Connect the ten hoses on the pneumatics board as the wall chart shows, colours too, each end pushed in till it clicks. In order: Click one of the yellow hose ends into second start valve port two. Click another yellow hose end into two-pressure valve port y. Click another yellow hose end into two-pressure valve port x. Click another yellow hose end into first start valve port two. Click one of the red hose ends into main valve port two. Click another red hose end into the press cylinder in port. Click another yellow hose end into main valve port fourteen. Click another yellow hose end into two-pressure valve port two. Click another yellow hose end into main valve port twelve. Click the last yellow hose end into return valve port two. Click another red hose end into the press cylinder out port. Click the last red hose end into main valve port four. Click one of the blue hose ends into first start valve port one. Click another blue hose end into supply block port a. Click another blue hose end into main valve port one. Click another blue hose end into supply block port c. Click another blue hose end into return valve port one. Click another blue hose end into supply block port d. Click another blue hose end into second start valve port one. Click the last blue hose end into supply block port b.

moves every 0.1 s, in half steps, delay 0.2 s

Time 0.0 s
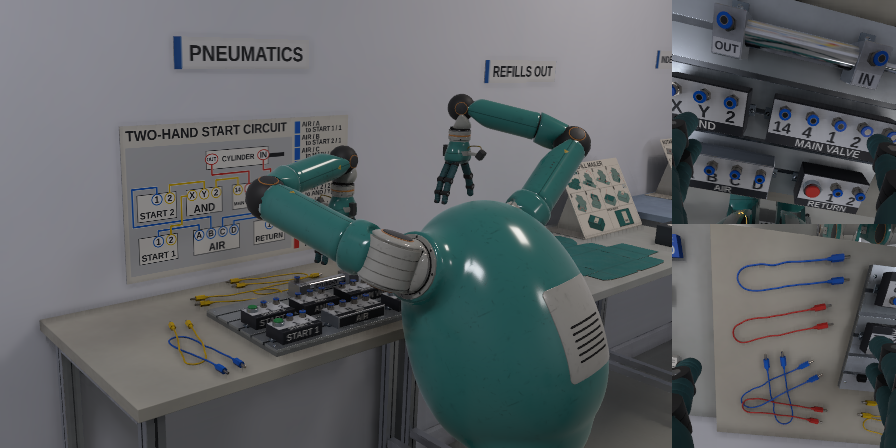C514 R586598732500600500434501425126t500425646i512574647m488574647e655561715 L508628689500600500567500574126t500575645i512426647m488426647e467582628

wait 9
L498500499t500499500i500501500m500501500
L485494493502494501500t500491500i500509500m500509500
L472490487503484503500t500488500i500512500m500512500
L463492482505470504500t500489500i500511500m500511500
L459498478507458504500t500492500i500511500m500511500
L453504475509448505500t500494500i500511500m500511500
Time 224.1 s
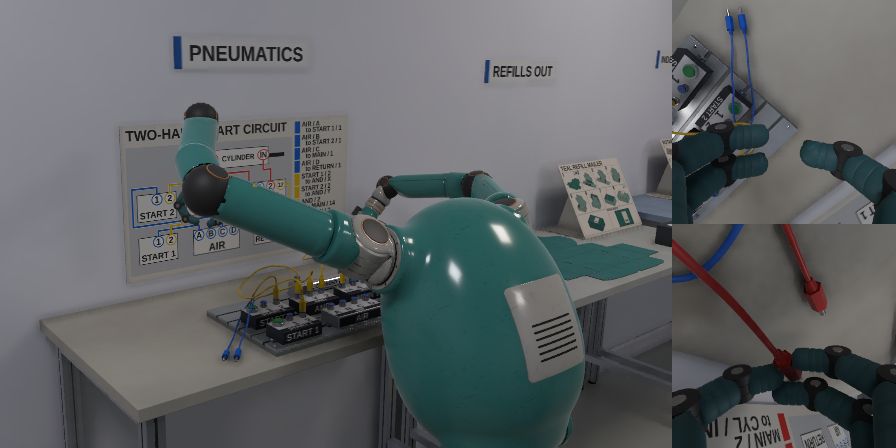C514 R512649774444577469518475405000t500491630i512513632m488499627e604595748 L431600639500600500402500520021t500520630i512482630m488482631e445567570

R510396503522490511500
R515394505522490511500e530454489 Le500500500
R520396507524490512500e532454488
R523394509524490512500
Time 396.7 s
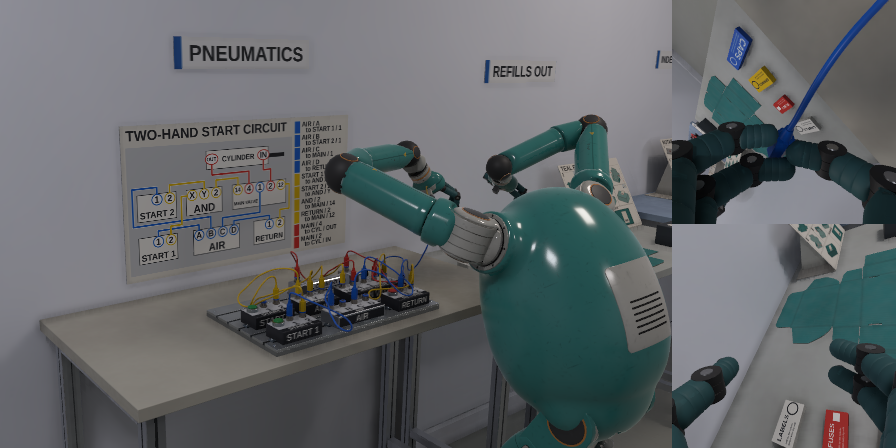C514 R636606800532542585580536453070t500456644i512543646m488543645e686558769 L584613751556573538417549527000t500510630i512488632m488501627e508575667

L502502501t500488492i500517490m500504498
Lt500489492i500516490m500503498
Lt500492495i500514492m500500499
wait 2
Lm500501500 B497502500
B489509501
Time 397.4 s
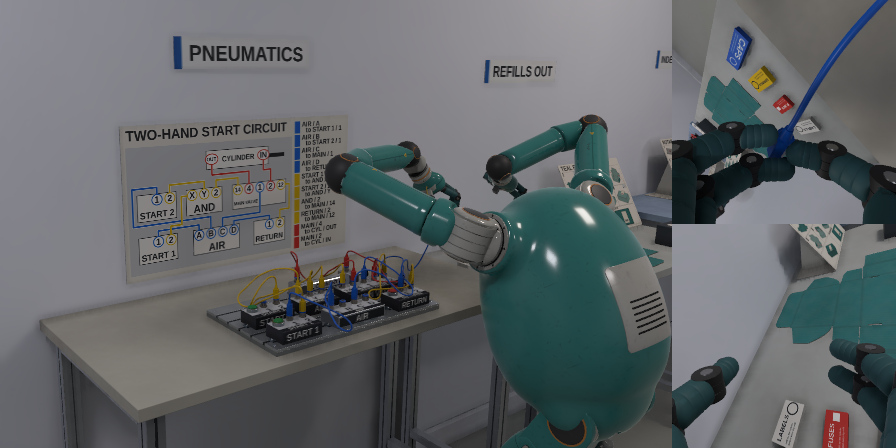C514 R636606800532542585580536453070t500456644i512543646m488543645e686558769 L585614751556573538417549527000t500510630i512488632m488500627e508575667

B479517501
Lt500490494i500515491m500502499 B473523501
Lt500488492i500517489m500503497 B472523502
Lt500489493i500516490m500503498 B479518502
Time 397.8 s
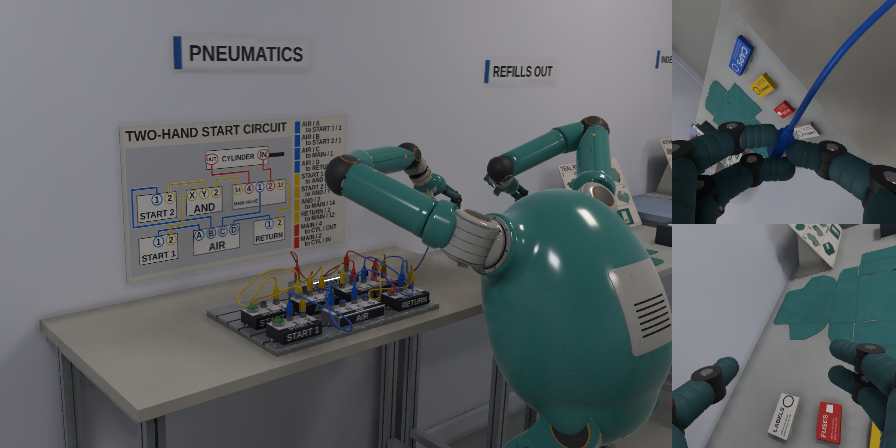C514 R636607793531542585580536453070t500456644i512543646m488543645e686558763 L584614744556573538417550527000t500510630i512488632m488501627e508575662

Lt500492495i500514492m500500499 B489509501
hold
hold
Lm500501500
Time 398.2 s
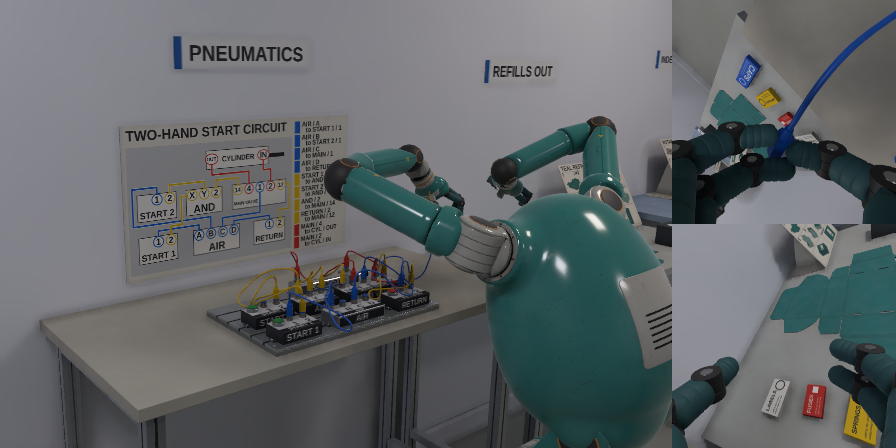C514 R635606781531541586581536453070t500456644i512543646m488543645e685558751 L584613732556573538417549527000t500510630i512488632m488501627e508575649

hold
hold
Lt500490493i500516490m500503498
Lt500488492i500518489m500504497
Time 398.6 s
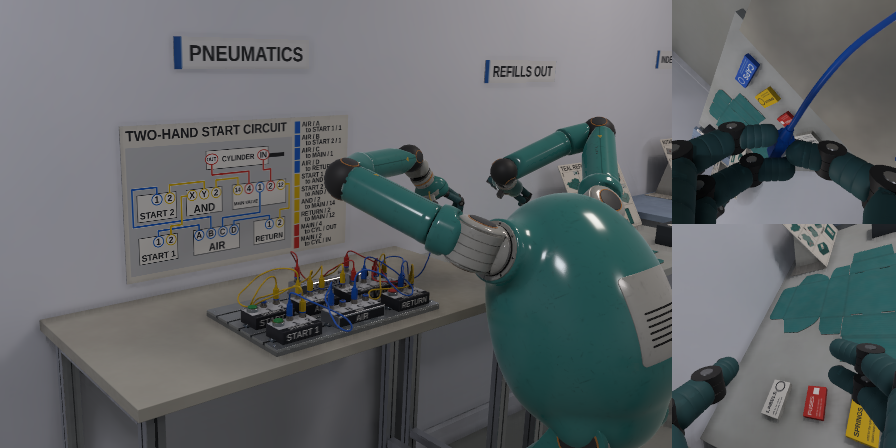C514 R635606783531542585580536453070t500456644i512543646m488543645e685558752 L584614733556573538417549527000t500510630i512488632m488501627e508575650

Li500517489
Lt500492495i500514491m500500499
Li500514492
L491494489497496497500
L478486479492492494500m500501500
L469484468483484486500
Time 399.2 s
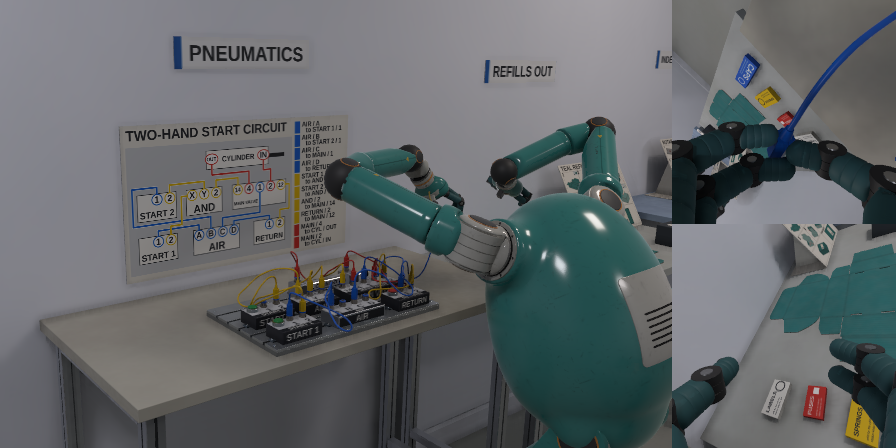C514 R635606783531542585580536453070t500456644i512543646m488543645e685558752 L584614733556573538417549527000t500510630i512488632m488501627e508575649

L461490459476476479500i500515491m500501499
L454494453468470473500t500490493i500516490m500503498
L449496449463468469500t500488492i500518489m500504497
L446498446461466469500t500490494i500516490m500502499
